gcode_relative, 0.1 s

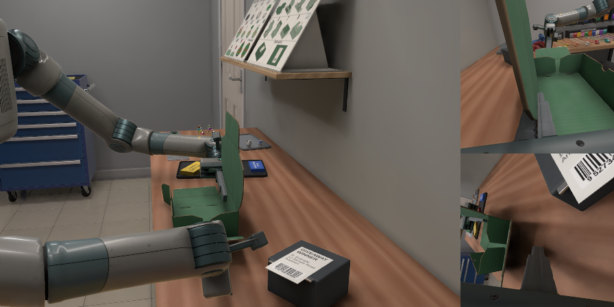R 654 -189 824, 8 80 -60, 12 -61 -79, 0. L 666 153 851, 13 -94 -30, -99 -15 4, 3. Base. Camera 666 -987 1298, 1 96 -27, 100 -1 -1

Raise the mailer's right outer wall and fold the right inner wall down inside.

T1 G91 G1 X-4.0 Y3.2 Z2.6 A0.0 B0.0 C-0.6 S0.0
T2 G91 G1 X0.1 Y0.2 Z-2.4 A0.0 B0.0 C0.0 S0.7
